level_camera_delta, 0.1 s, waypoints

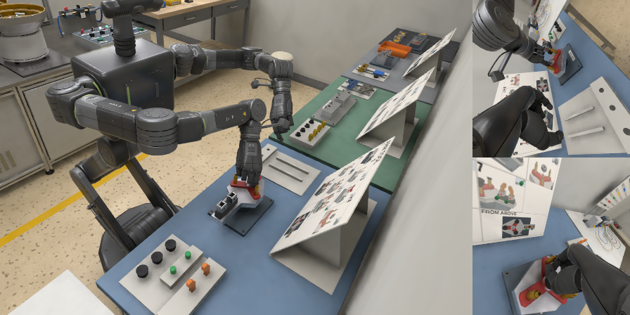R 98 660 693, 1 100 -1, 2 -1 -100, 0, tips 26 59 112, 17 55 123, 6 45 62, -11 43 56, -22 42 51. L 212 610 900, 39 91 -15, 36 0 93, 29, tips 15 -16 125, 15 -77 125, 7 -43 74, -10 -40 66, -22 -39 59. Base. Camera 1613, 5 63 78, 100 -7 0

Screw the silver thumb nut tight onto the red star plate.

R495498508501498502500t493500501i504476487m500499501r500500500l501499501 L498499503500501500501t500500500i500500499m500499500r500501500l500500500 B500500500
